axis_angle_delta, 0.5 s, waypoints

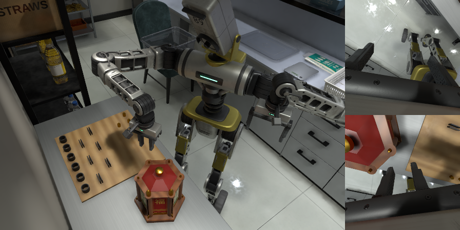R 412 -113 249, 0 0 -100, 4 -100 0, 34. L 220 271 354, 0 0 -100, 0 -100 0, 110. Base. Camera 925 259 1010, -65 -33 -69, -48 88 3

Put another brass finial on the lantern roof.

right position: -9.9 -16.3 -7.0; rotation: -0.18 0.96 0.22 0.2; gripper: 3.5
left position: 0.0 0.0 0.0; rotation: 0.94 -0.34 0.05 0.1
base: 0.0 0.0 0.0
